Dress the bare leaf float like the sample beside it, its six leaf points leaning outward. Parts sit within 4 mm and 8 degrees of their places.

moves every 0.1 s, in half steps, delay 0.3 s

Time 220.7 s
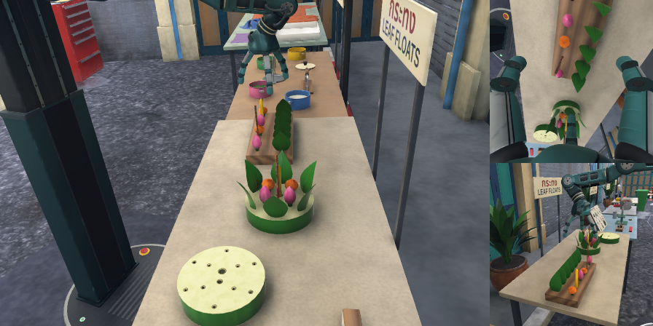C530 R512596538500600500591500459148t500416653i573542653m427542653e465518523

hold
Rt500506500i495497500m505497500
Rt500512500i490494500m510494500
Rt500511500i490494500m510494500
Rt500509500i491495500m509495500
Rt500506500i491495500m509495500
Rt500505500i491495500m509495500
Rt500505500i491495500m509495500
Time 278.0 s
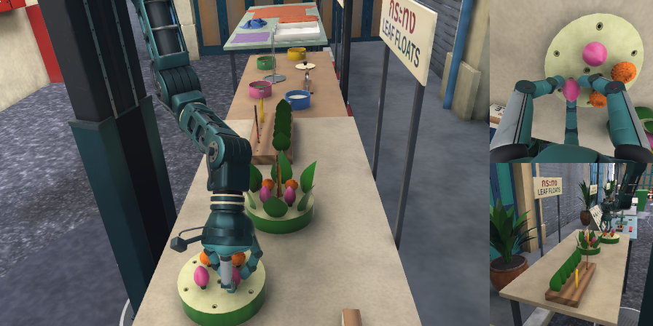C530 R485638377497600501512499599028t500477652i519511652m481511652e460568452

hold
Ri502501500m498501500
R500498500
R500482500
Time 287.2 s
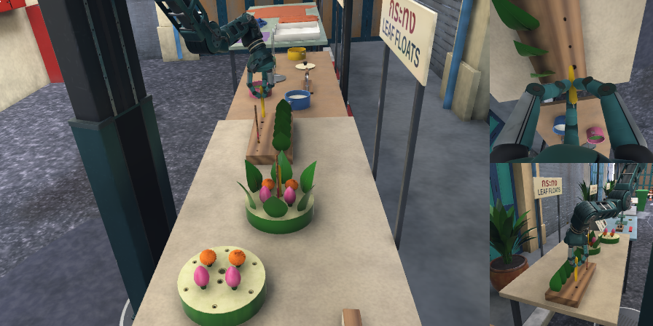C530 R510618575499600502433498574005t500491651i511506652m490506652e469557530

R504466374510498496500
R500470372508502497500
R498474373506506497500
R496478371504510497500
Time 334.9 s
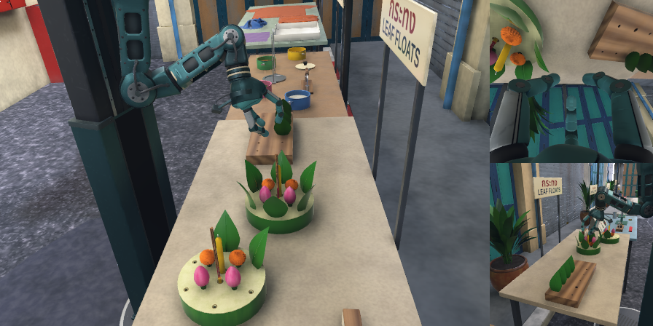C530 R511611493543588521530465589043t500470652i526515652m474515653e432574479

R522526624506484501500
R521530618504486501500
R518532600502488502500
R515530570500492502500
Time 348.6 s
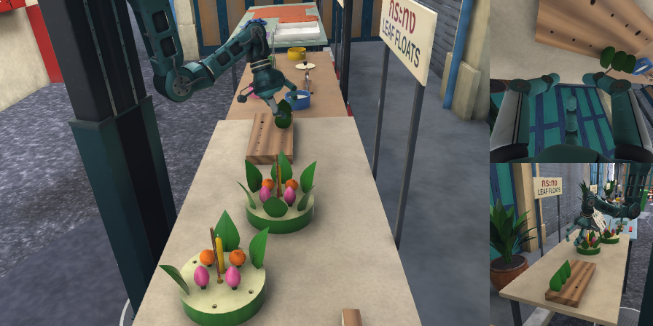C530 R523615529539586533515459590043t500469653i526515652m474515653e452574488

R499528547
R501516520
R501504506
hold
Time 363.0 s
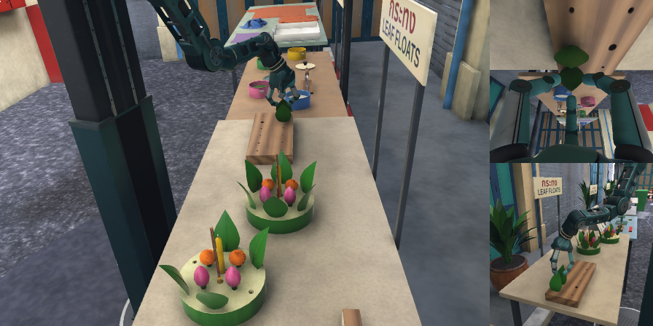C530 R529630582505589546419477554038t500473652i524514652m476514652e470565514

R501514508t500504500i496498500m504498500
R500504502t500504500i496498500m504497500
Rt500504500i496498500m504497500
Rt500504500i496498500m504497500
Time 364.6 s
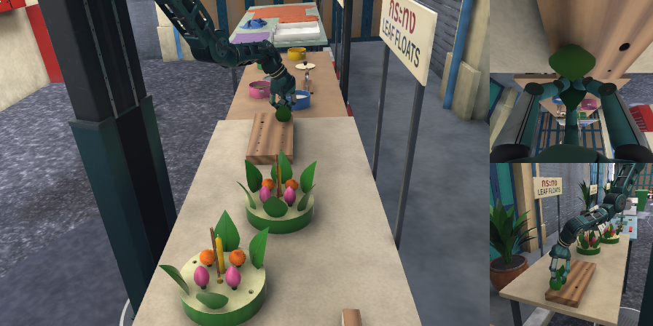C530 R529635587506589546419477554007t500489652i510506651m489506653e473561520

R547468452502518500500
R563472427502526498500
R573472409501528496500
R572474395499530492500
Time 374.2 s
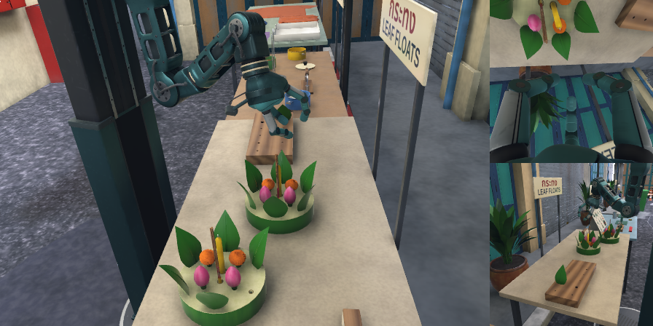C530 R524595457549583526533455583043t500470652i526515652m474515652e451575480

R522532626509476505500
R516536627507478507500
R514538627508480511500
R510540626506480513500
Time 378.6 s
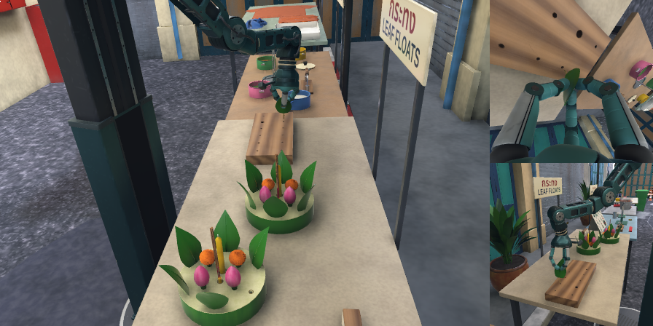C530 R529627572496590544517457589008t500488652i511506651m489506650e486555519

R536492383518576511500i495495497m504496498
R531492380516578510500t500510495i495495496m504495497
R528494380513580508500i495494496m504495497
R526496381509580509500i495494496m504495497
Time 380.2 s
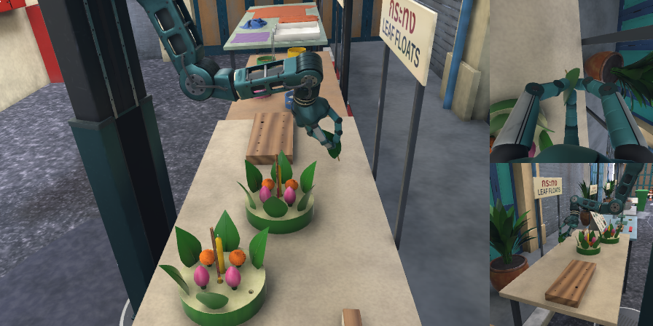C530 R553622472550587500555468423007t500488652i511506651m490506651e470571476

R482494377509574509500i497493497m502494498
R477494378507574509500i497493497m502494498
R471494379507576509500i498493497m501494498
R465494380507578509500t500511494i498493497m501494498
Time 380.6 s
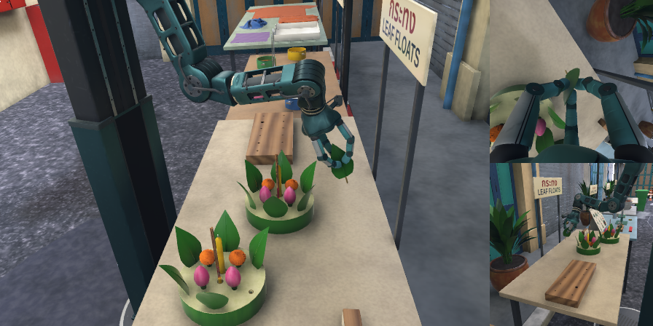C530 R551621448540590483514476404007t500488652i510506651m490506651e471570471

R456496388506580511500i498493497m501494498
R451496394506580511500i498493497m501494498
R446498401506580511500i498493498m501494499
R443500408504580512500i498493498m501494499
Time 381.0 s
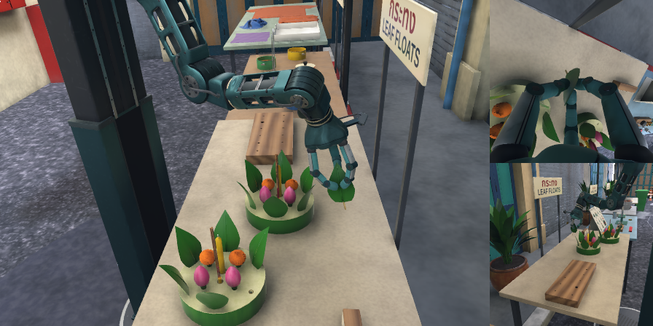C530 R544620422520594471461481410007t500488652i511506651m489506651e473568463

R440500416504580512500i498493498m501494498
R437502423504580510500i497493498m502494498
R432502428504580510500i497493498m502494498
R428502430504582510500i497493497m501494498
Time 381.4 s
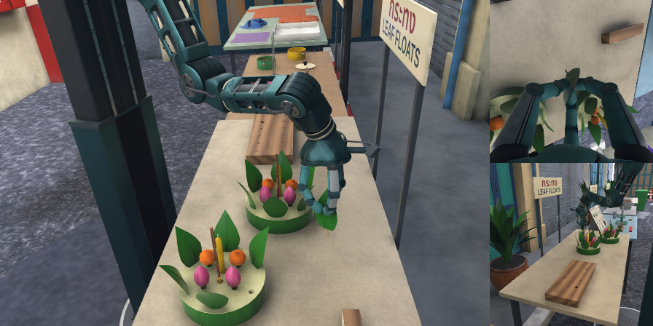C530 R530620399491596472415478451008t500489652i511506651m489506651e474564453

R425504435506580509500i498493497m501494498
R419506438505580507500i498493497m501494498
R416508444505578507500i498493497m501494498
R417510452505570505500i498493498m501494499
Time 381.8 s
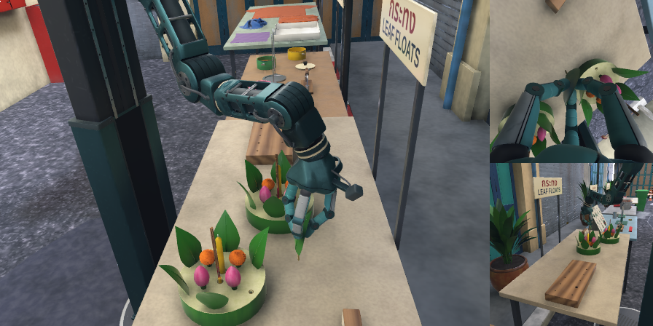C530 R517621386474595484404473499007t500488652i510506651m489506651e474562447

R434512466505554503500i498493498m501494498
R454512479504538501500i498493498m501494498
R476508490502520502500i498493498m501494498
Ri498493498m501494499
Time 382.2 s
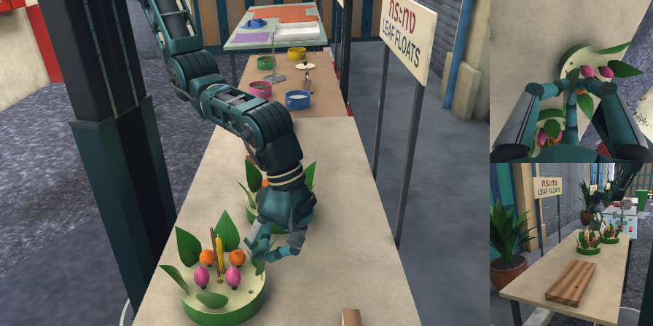C530 R498623374467594507420468550008t500489652i511506651m489506651e471556436

Ri497493498m501494499
R500500502i497493497m501494498
Ri498493497m501494498
R500506500497498496500i498493497m501494498
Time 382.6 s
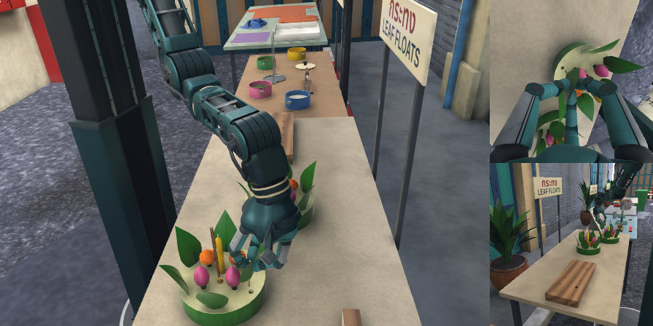C530 R495624373467594512425467557008t500489652i511506651m489506651e470555434

R502512500497496494500i498493498m501494499
R502516500i498493498m501494498
R502516500500498498500i498493498m501494498
R502516500i498493497m501494498
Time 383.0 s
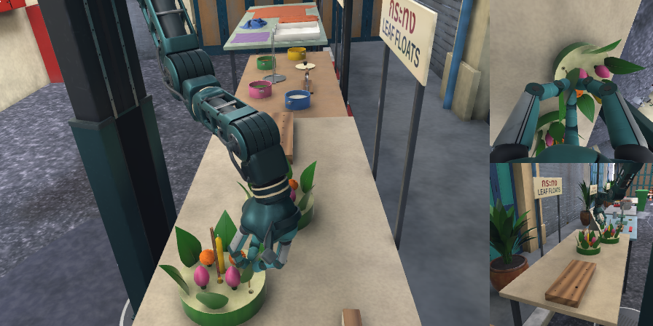C530 R495625373468594510424468556007t500489652i511506651m489506651e470556435

R498520500i498493498m501494499
R498522500i498493498m501494499
R498524500i498493498m501494499
R500522500i498493497m501494498
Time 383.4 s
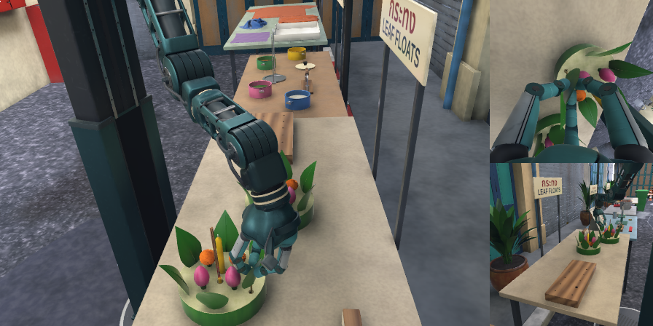C530 R496629373470595509423470556007t500489652i511506651m489506650e470556435

R500520500i498493497m501494498
R500512502i498493497m501494498
Ri498493498m501494498
R500500500i498493498m501494498
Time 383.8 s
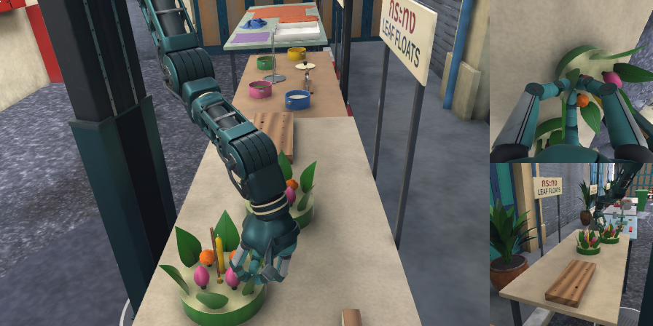C530 R495634373470595510423470556007t500489652i511506651m489506651e470554433

Ri498493498m501494498
Rt500508496i498495498m501496499
Rt500503499i499498500m500498500
Rt500499500i501500500m499500500
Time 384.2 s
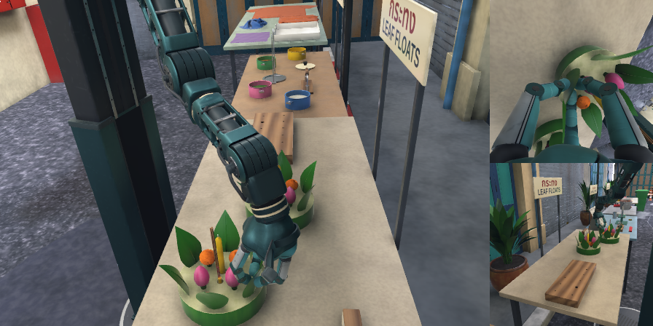C530 R495635373470595509423470556007t500489652i511506651m489506650e470554433

Rt500499500i501501500m499501500
Rt500499500i502501500m498501500
Rt500498499i503502500m497502500
Rt500496499i504502500m496502500
hold
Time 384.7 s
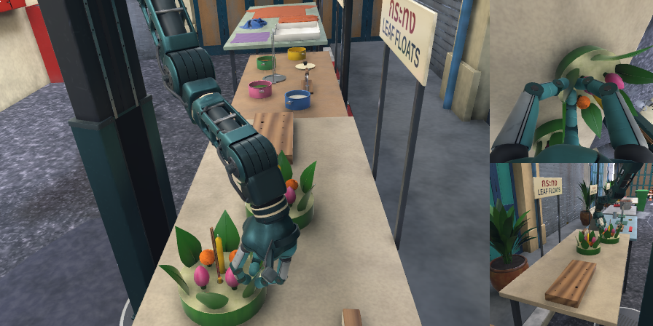C530 R495635373470595509423470556010t500486653i511507651m489507651e470554433

Rt500496500m498501501
Ri502501501m498501501
R502496500m498501501
R508482497t500499500i502501501m499501501
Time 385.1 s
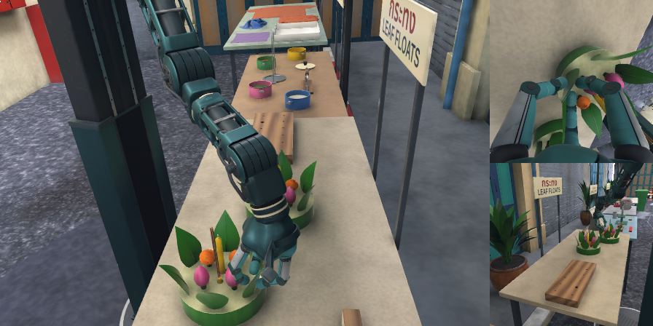C530 R495635373470595509423470556018t500483652i515509651m485509651e470554433

R515466494
R519452491
R523442492
R523436494
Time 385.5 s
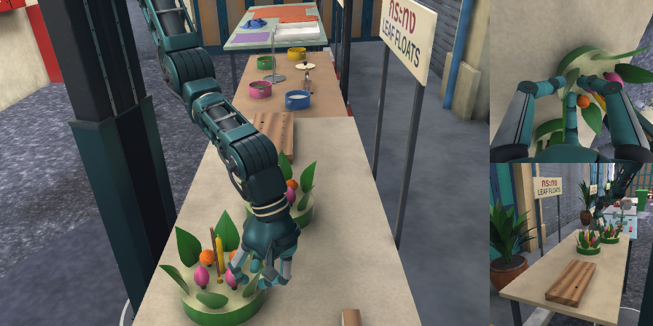C530 R496633373470595509423470556022t500481652i516509652m483510652e470554433

R520432499
R514420510
R509410519
R505420521
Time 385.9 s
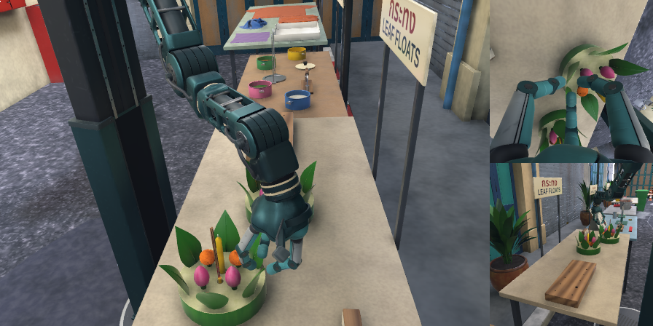C530 R500621371470595509422470556023t500480652i517510652m483510652e472553433

R503440518
R502470512
hold
hold
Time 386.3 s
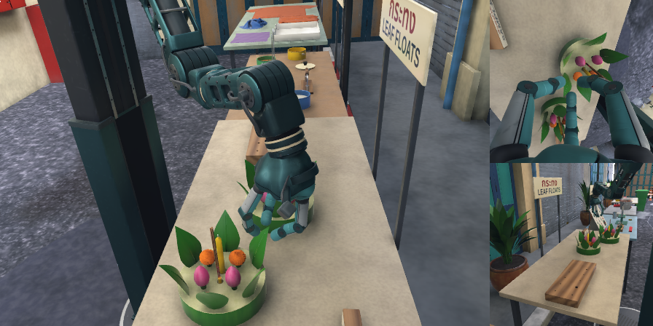C530 R503604374470595509422470556023t500480652i517510652m483510652e473554435

hold
hold
hold
hold
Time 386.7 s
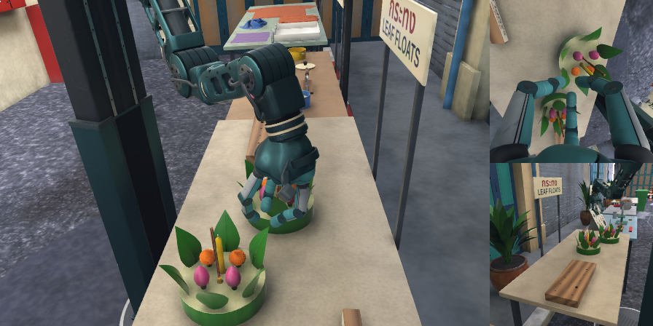C530 R503600376470595509423470556023t500480652i517510652m483510652e473554435

hold
hold
hold
hold
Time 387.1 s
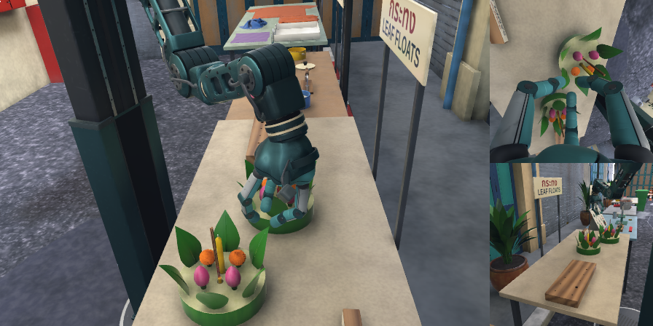C530 R503600376470595509423470556023t500480652i517510652m483510652e473554435

hold
hold
hold
hold
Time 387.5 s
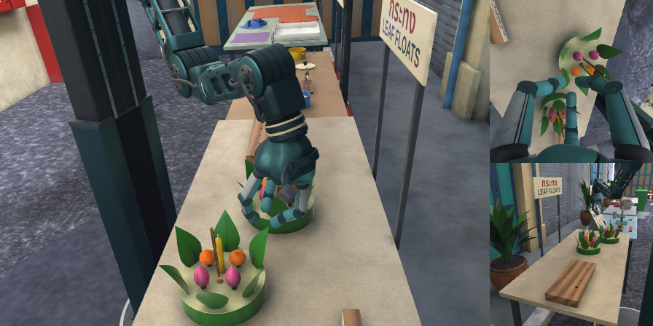C530 R503600376470595509423470556023t500480652i517510652m483510652e473554435

done
